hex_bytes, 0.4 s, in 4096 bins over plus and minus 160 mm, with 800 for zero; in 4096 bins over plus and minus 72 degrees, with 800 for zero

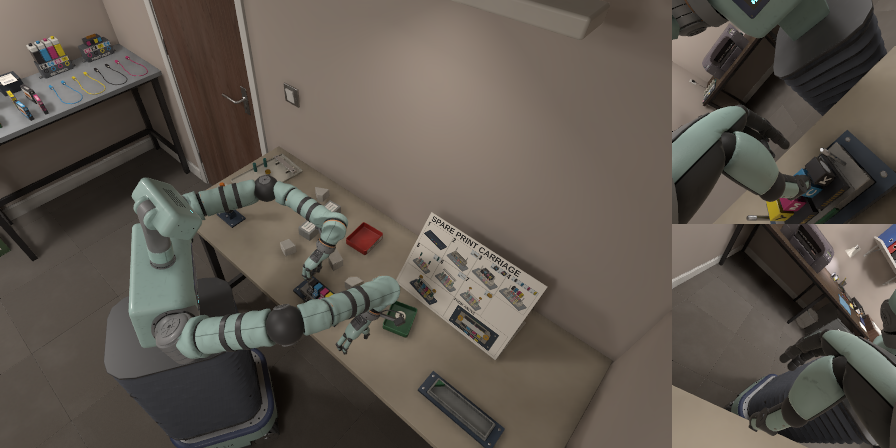R 40 1134 563, 0 100 1, -84 0 -55, 63, tips 13 2 105, 18 77 106, 3 77 105. L -94 1191 842, -1 100 0, 69 0 72, 23, tips 13 -15 104, 13 -64 105, 5 -36 61. Base. Camera 1314, -1 74 67, 100 1 0

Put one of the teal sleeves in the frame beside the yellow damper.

7FF8047FD80080080037E8008008008008008008008008008087EA7FD800800800B83800800800800800800803803815800800800
